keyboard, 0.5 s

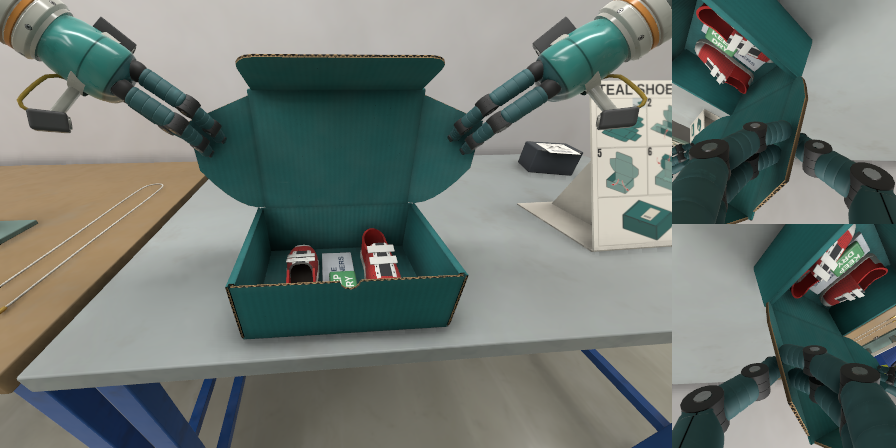R 176 78 345, -64 71 29, -62 -25 -75, 0, tips 0 -8 145, 12 4 144, -12 9 147. L -168 78 333, 62 71 32, -65 25 72, 0, tips 0 12 145, 12 -2 144, -12 -9 146. Base. Head 0 32. Camera 1061, 0 52 85, 100 0 0

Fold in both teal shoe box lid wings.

R> a22 f1 s21 i1 e19 j1 middle 0 1 1 L> d22 f2 s19 i1 q20 l1 x1 thumb 0 -9 -5 index 0 9 -4 middle 0 6 -3
